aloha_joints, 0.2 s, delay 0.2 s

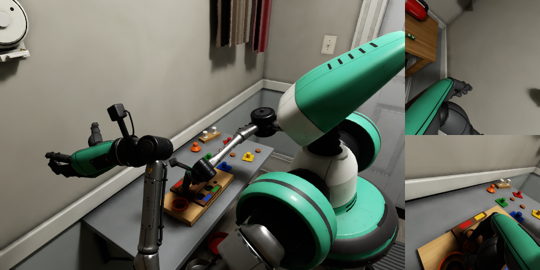R joints 90 10 -99 100 -137 101 -31, 499 50 78, 30 23 -93, 62 -78 1, 13, tips 15 27 124, 16 64 125, 7 45 63, -10 43 56, -22 42 51. L joints 38 52 13 136 22 -98 140, 493 396 456, 99 -14 -4, -12 -93 35, 96, tips 15 12 123, 21 -106 124, 4 -106 125, -13 -107 122, -28 -104 102. Torso joints 231. Base. Camera -78 595 771, 57 -65 -50, -76 -65 -1
[0.665, 0.913, 0.226, 2.365, 0.380, -1.710, 2.436, 1.00, 0.015, 0.012, 0.123, 0.021, -0.106, 0.124, 0.004, -0.106, 0.125, -0.013, -0.107, 0.122, -0.028, -0.104, 0.102, 1.578, 0.180, -1.720, 1.742, -2.400, 1.761, -0.546, 0.13, 0.015, 0.027, 0.124, 0.016, 0.064, 0.125, 0.007, 0.045, 0.063, -0.010, 0.043, 0.056, -0.022, 0.042, 0.051, 0.231, 0.000, 0.000, 0.000]

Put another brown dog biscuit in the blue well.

[0.662, 0.912, 0.227, 2.366, 0.379, -1.709, 2.437, 1.00, 0.015, 0.012, 0.123, 0.021, -0.106, 0.124, 0.004, -0.106, 0.125, -0.013, -0.107, 0.122, -0.028, -0.104, 0.102, 1.631, 0.211, -1.843, 1.884, -2.249, 1.863, -0.205, 0.00, 0.016, 0.037, 0.121, 0.017, 0.055, 0.122, 0.007, 0.045, 0.063, -0.010, 0.043, 0.056, -0.021, 0.042, 0.051, 0.231, 0.000, 0.000, 0.000]
